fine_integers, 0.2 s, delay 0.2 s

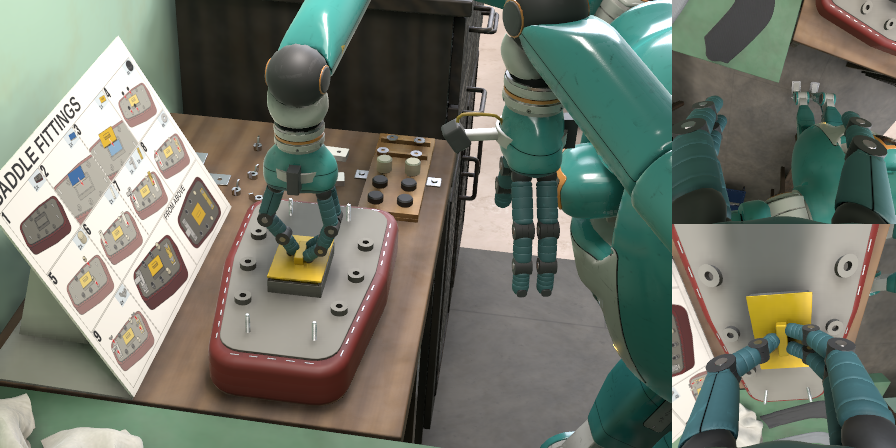R 503 -9 104, -2 2 -100, -97 24 2, 5, tips 0 -13 144, 12 9 146, -12 9 146. L 300 250 291, 0 0 -100, 0 -100 0, 126, tips 0 75 145, 12 -74 147, -12 -74 147. Base. Camera 543 1144 912, -6 -83 -56, -100 6 1
50254,-864,10387,19356,-24699,-444,516,0,-1327,14431,1151,882,14601,-1151,917,14569,30027,25021,29079,31394,15,31,12610,0,7514,14545,1152,-7407,14654,-1151,-7407,14654,0,0,0

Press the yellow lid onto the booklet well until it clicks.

50226,-854,9682,19332,-24692,-73,0,0,1862,12439,1151,-1831,13001,-1152,-1682,13108,30066,24977,29081,31397,15,26,12610,0,7515,14544,1151,-7408,14654,-1151,-7408,14653,-15,-3,-1
